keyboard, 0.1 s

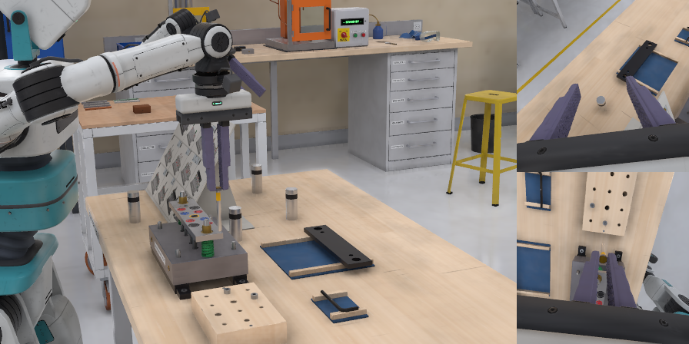R -85 392 1354, 1 100 -1, -95 1 -32, 12. L -24 314 1873, 68 64 -36, -47 0 -88, 72. Base. Camera 636, -1 27 96, 100 3 0

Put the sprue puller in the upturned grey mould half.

R> a7 r5 w21 x12
